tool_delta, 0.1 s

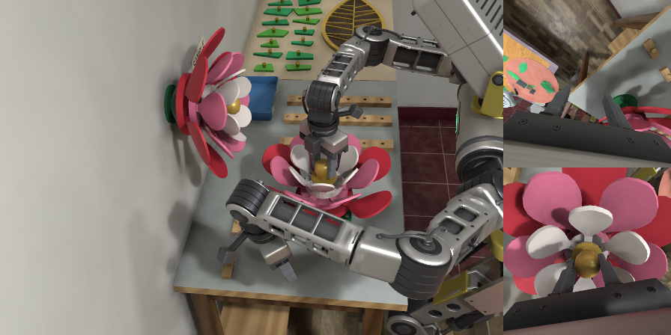R 82 901 927, 0 100 0, 62 0 -78, 41. L -25 874 639, 23 97 8, -36 0 93, 60. Base. Camera 1086, -7 69 72, 100 10 0

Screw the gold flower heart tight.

R500500500500500554495 L500500500 B500500500
